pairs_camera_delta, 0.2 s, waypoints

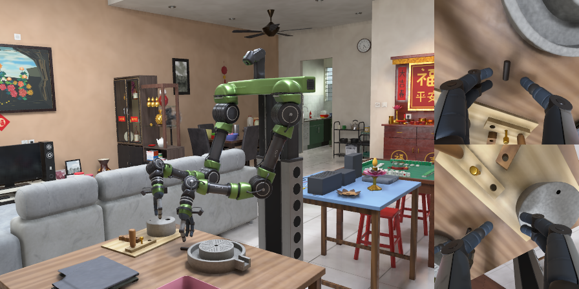R -287 344 1926, 3 99 12, -26 -11 96, 45, tips 0 -32 146, 12 30 147, -12 30 147. L -141 424 1805, 3 99 12, -28 13 -95, 45, tips 0 32 145, 12 -31 147, -12 -31 147. Base. Camera 1502, -3 -99 -12

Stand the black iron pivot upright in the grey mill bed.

R: position x=+1 y=+0 z=+0 rotation rx=-0.4 ry=-0.6 rz=-0.1 thumb thumb_x=+0 thumb_y=+0 thumb_z=+0 index index_x=+0 index_y=+0 index_z=+0 middle middle_x=+0 middle_y=+0 middle_z=+0 | L: position x=+0 y=+10 z=+1 rotation rx=+0.0 ry=-0.5 rz=+0.0 grip=-10 thumb thumb_x=+0 thumb_y=-5 thumb_z=+0 index index_x=+0 index_y=+5 index_z=+0 middle middle_x=+0 middle_y=+5 middle_z=+0 | base forward=+0 left=+0 turn_left=+0.0
